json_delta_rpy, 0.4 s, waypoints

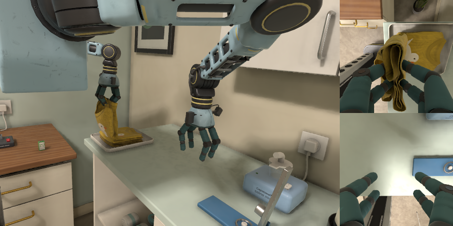R 418 -160 1022, 1 0 -100, 0 -100 0, 64, tips 19 -40 131, 19 40 131, -19 40 131, -19 -40 131. L 343 321 1066, -8 0 -100, 100 0 -8, 2, tips 19 10 129, 19 -8 129, -19 -10 130, -19 8 129. Base. Camera -47 -575 1288, 62 74 -25, 78 -63 8

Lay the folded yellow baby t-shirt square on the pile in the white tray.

{"right": {"position": {"x": 0.2, "y": -0.1, "z": -0.1}, "rotation": {"roll": 0.1, "pitch": 0.0, "yaw": 0.0}, "grip": 0.58, "thumb": {"thumb_x": 0.0, "thumb_y": -0.2, "thumb_z": 0.0}, "index": {"index_x": 0.0, "index_y": -0.7, "index_z": 0.5}, "middle": {"middle_x": 0.0, "middle_y": 0.2, "middle_z": 0.0}, "ring": {"ring_x": 0.0, "ring_y": -0.3, "ring_z": 0.0}}, "left": {"position": {"x": 91.1, "y": 1.9, "z": -64.9}, "rotation": {"roll": 0.2, "pitch": 20.8, "yaw": 0.3}, "grip": 0.00, "thumb": {"thumb_x": 0.0, "thumb_y": -10.1, "thumb_z": -4.7}, "index": {"index_x": 0.0, "index_y": 17.7, "index_z": -9.5}, "middle": {"middle_x": 0.0, "middle_y": 19.9, "middle_z": -10.9}, "ring": {"ring_x": 0.0, "ring_y": -17.8, "ring_z": -9.0}}}
